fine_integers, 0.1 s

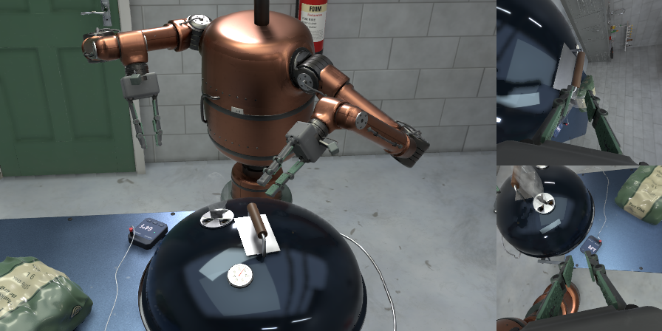R 601 80 274, 23 44 -87, 88 -47 0, 30. L 545 461 271, 90 -7 -43, 38 -37 85, 30. Camera 1500 1157 1126, -65 -52 -56, -64 77 2
60147,8021,27373,-24057,-14389,-6364,2973,54463,46126,27137,18653,12082,11068,3042

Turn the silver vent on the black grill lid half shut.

60228,8010,27317,-24049,-14394,-6356,2973,52824,39532,27135,18740,12555,10925,3042
